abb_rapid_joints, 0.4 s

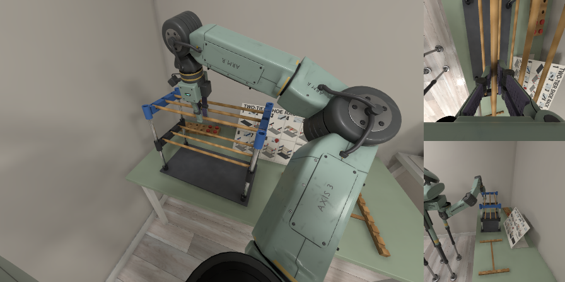R joints 28 119 -66 100 -71 104 -7, 643 220 369, 26 -1 -97, 96 -6 26, 10. Torso joints 605. Base. Camera 236 30 625, 72 26 -64, 34 -94 0
MoveAbsJ [27.7,119.1,-65.7,100.2,-71.0,103.8,-6.7], vmax, fine, tool0;
g_MoveTo 10.3;
Set_torso [605.0];
Set_base [0.0,0.0,0.0];

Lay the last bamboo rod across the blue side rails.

MoveAbsJ [27.4,119.1,-66.2,100.3,-71.1,103.7,-6.4], vmax, fine, tool0;
g_MoveTo 0.5;
Set_base [0.1,0.1,0.0];
